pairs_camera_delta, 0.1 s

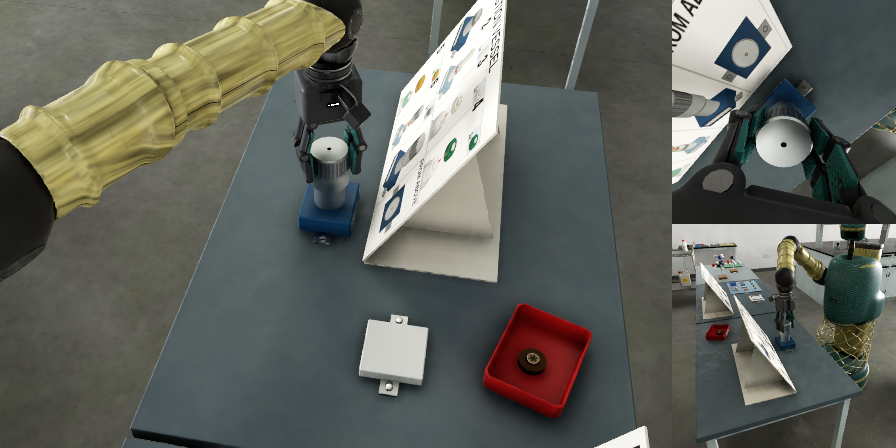R -10 -93 1040, 1 69 72, -97 19 -18, 56. Base. Camera 794, 0 -70 -72

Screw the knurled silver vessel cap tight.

position x=+0 y=+0 z=+0 grip=+16 | base forward=+0 left=+0 turn_left=+0.0
